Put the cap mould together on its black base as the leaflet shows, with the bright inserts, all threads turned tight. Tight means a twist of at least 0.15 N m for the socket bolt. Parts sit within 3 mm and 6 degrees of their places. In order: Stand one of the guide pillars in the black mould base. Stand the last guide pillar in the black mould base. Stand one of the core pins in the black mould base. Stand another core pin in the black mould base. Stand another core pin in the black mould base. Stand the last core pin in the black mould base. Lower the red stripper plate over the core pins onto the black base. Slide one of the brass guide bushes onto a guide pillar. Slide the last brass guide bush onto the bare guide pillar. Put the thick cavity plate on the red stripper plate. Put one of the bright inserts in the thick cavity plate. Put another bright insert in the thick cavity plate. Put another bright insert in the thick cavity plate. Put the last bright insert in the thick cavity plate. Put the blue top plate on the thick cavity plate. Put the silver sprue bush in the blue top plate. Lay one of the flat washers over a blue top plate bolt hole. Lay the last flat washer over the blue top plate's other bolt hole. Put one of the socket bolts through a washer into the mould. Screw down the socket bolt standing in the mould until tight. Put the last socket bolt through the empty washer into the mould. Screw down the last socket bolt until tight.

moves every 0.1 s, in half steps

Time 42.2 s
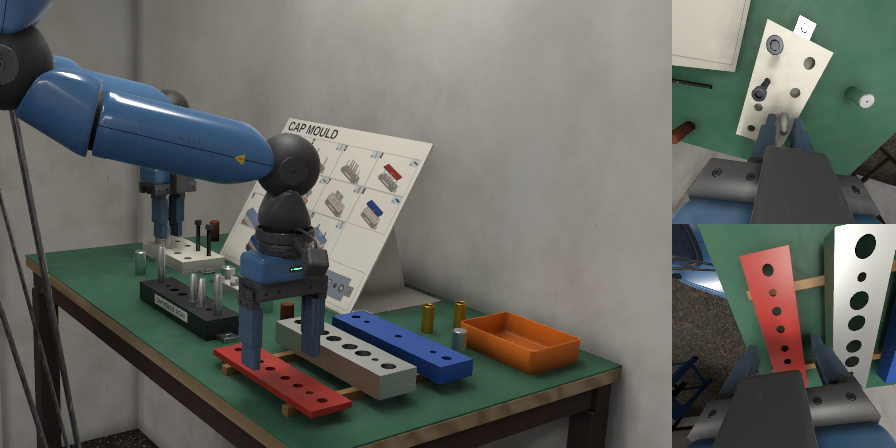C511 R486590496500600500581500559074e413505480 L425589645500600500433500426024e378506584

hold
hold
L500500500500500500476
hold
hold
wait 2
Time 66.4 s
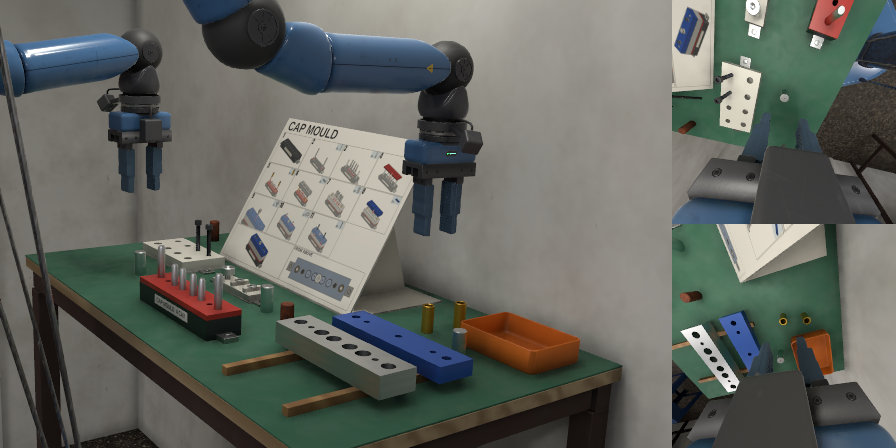C511 R537562555500600500586500550036e471493511 L418563617500600500425500433038e359507563

hold
R500500500
R500508500e500508500 L500508500e502510501
R500522500e500524500 L500524500e502524501
R500538500e500536500 L500538500e500538500
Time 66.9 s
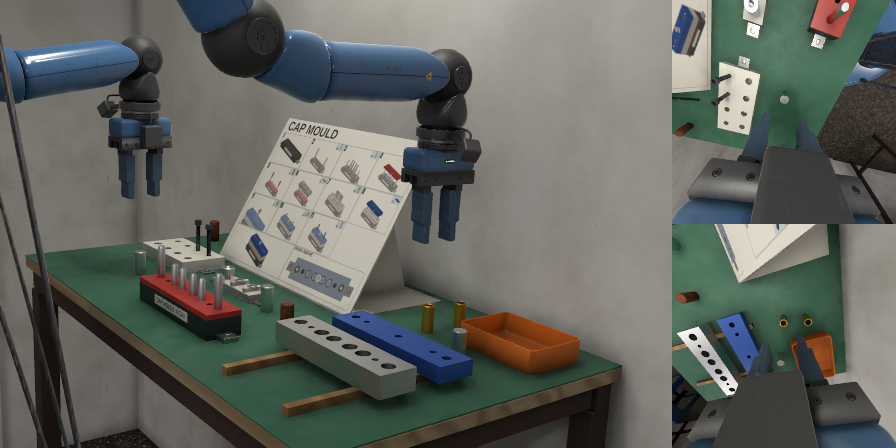C511 R537566555500600500586500550036e471496511 L418566617500600500425500433038e359509563

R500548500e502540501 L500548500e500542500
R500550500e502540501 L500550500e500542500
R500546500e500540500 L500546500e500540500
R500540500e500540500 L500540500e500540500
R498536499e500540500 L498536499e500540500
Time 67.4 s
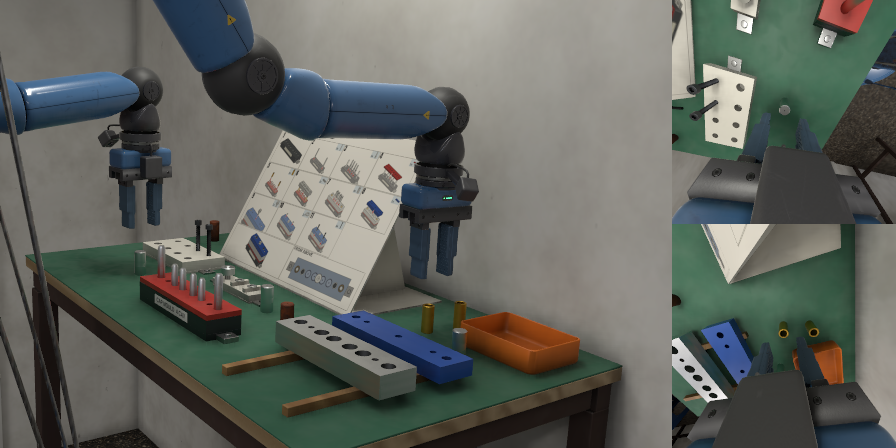C511 R537579555500600500586500550036e472507511 L418579617500600500425500433038e359520563

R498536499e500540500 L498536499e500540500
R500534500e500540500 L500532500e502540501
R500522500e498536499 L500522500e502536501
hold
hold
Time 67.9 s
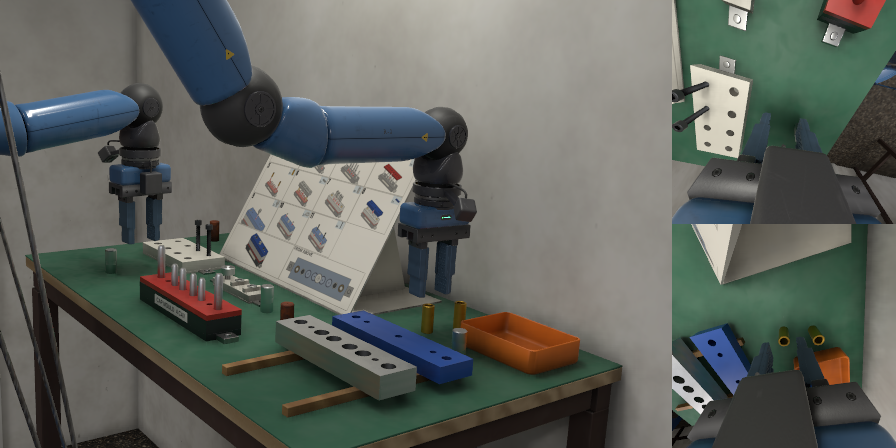C511 R537585555500600500586500550036e471516511 L418585617500600500425500433038e359529563

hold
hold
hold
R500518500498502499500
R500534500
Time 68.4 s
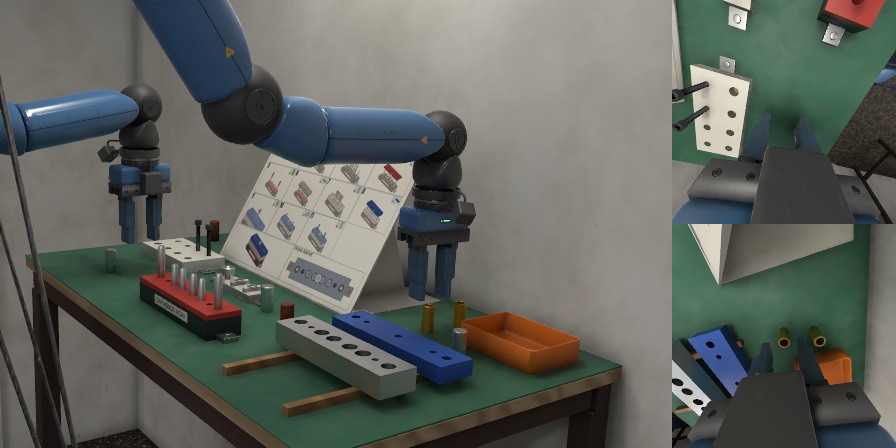C511 R537588555500600500587500550036e472515511 L418585617500600500425500433038e359529563

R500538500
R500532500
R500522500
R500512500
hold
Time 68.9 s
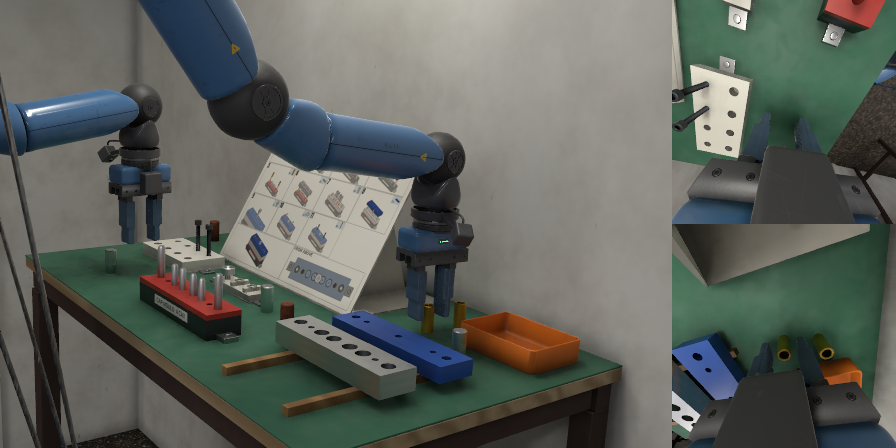C511 R537594555500600499587500550036e473514512 L418585617500600500425500433038e359529563

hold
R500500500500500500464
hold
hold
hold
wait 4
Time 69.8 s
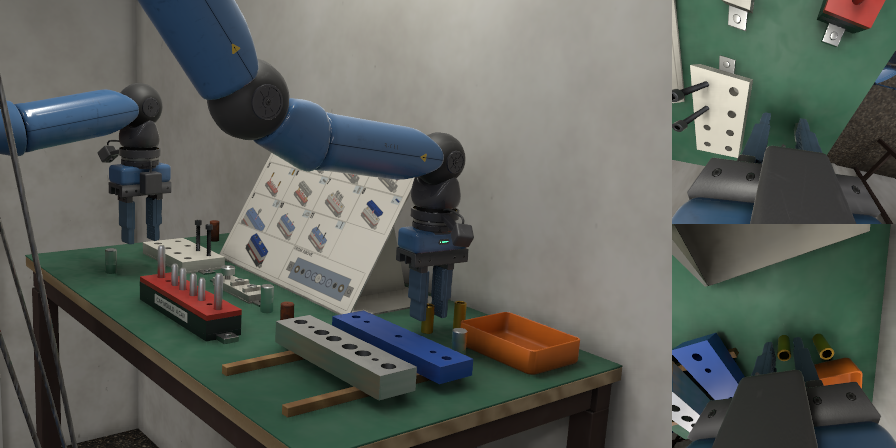C511 R537594555500600499587500550021e473514512 L418585617500600500425500433038e359529563

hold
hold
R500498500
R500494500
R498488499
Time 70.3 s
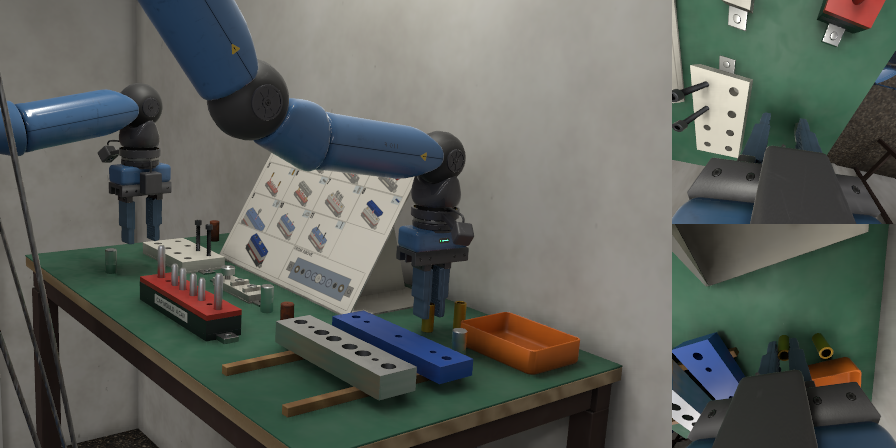C511 R537593555500600500587500550017e473514512 L418585617500600500425500433038e359529563

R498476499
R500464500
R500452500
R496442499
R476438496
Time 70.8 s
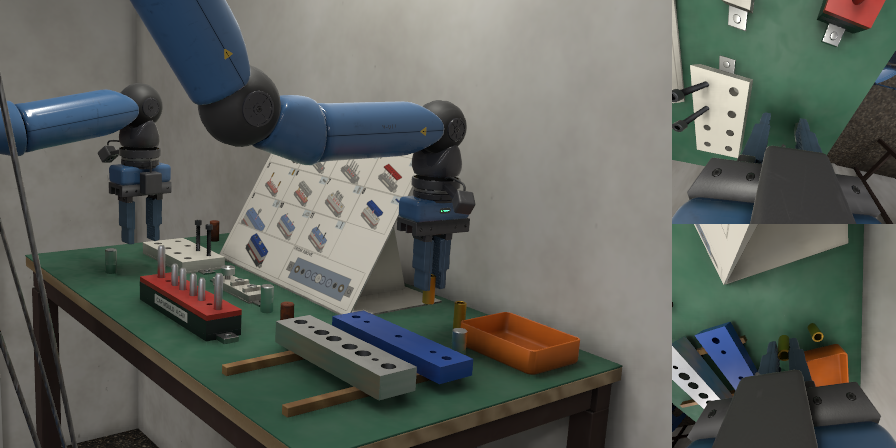C511 R536581555501600500587500550017e471516511 L418585617500600500425500433038e359529563

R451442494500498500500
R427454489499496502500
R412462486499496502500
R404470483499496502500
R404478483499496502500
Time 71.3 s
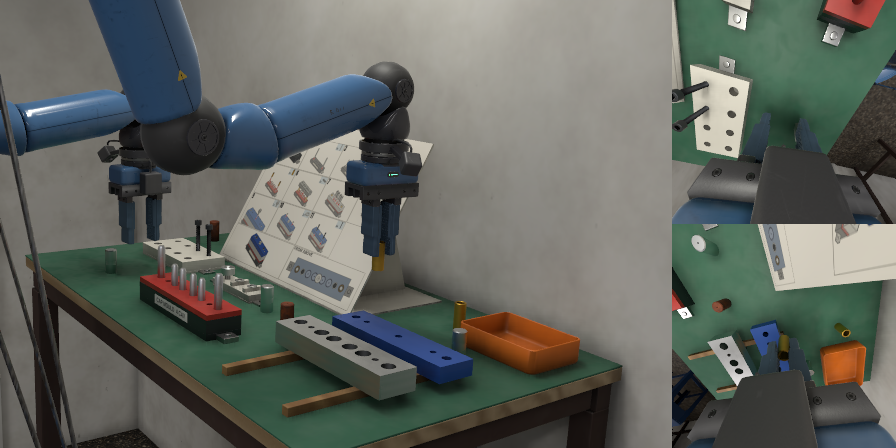C511 R515570551501600500585500553017e455524503 L418585617500600500425500433038e359529563

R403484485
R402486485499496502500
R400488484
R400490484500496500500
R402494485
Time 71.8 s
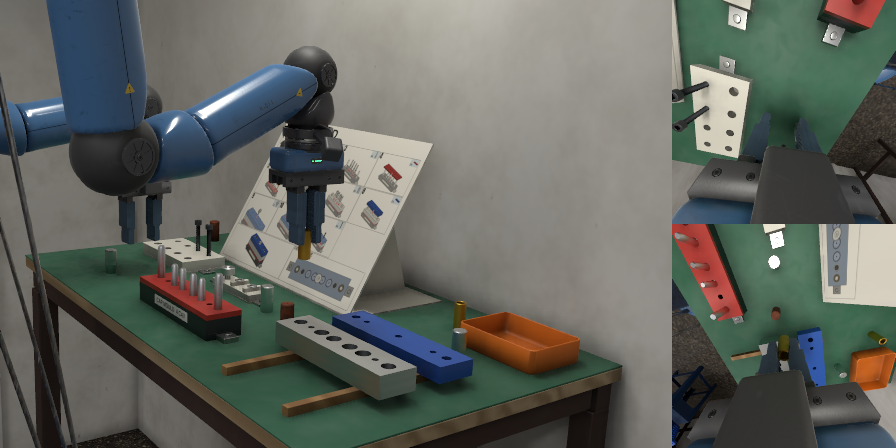C511 R488566547501600500583499555017e438529491 L418585617500600500425500433038e359529563

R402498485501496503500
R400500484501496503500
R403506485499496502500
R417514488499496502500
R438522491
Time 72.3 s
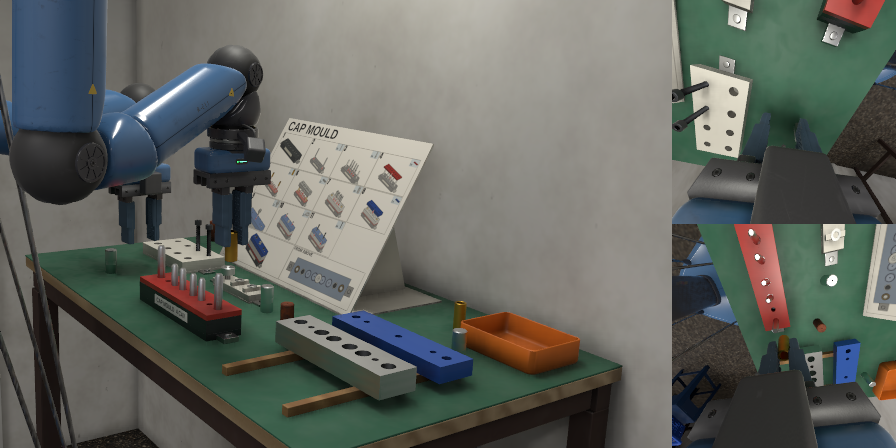C511 R464567544500600500581500558017e427529477 L418585617500600500425500433038e359529563

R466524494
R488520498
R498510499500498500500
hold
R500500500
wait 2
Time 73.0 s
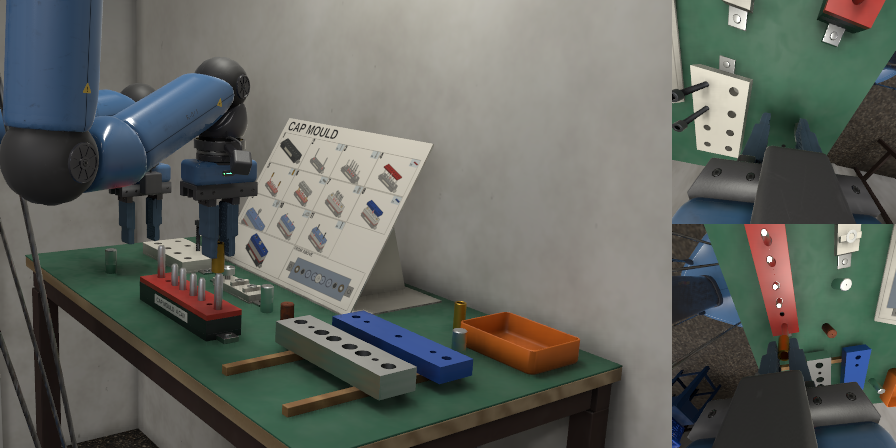C511 R461571543500600500581500559017e426529473 L418585617500600500425500433038e359529563

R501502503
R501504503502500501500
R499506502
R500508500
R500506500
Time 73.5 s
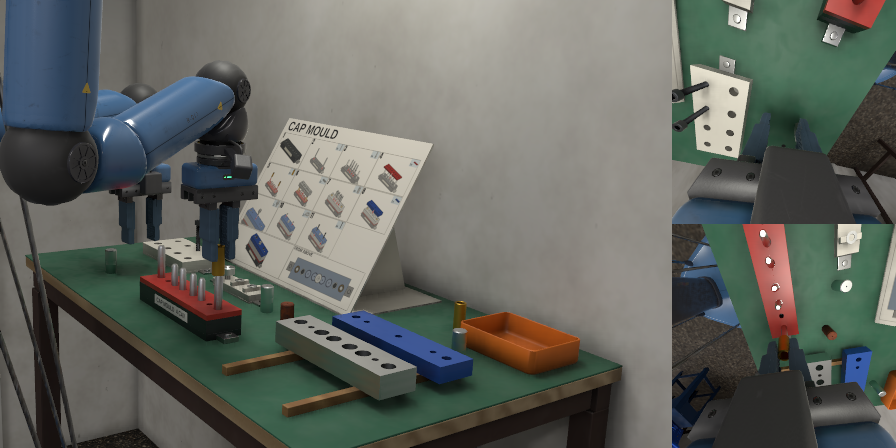C511 R461572543500600501581500559017e426529473 L418585617500600500425500433038e359529563

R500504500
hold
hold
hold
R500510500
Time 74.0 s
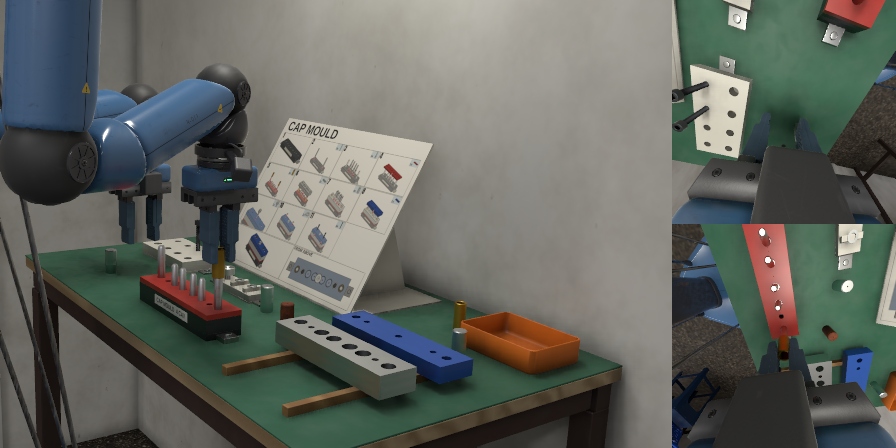C511 R461573544500600501581500559017e426529473 L418585617500600500425500433038e359529563

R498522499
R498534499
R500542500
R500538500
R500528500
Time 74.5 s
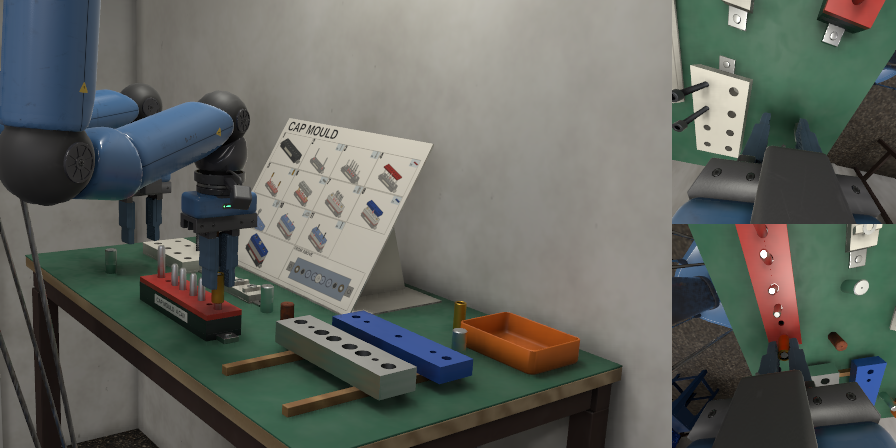C511 R461583543500600500581500559017e425529472 L418585617500600500425500433038e359529563

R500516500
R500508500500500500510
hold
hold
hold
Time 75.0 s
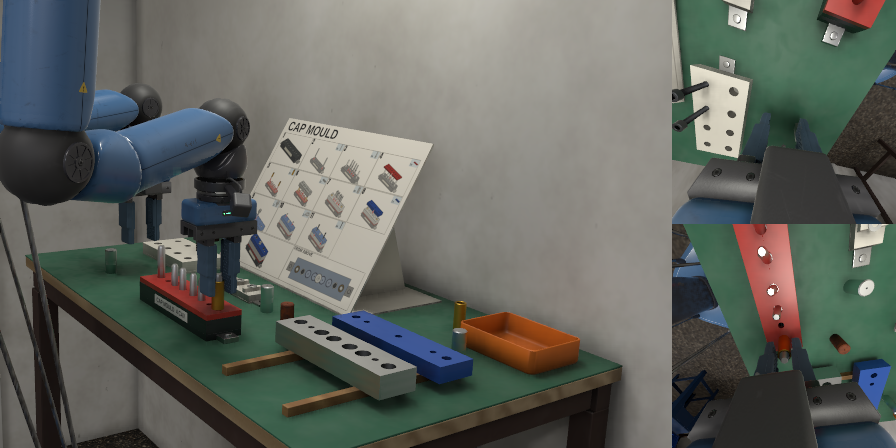C511 R461585543500600500581500559027e425529472 L418585617500600500425500433038e359529563

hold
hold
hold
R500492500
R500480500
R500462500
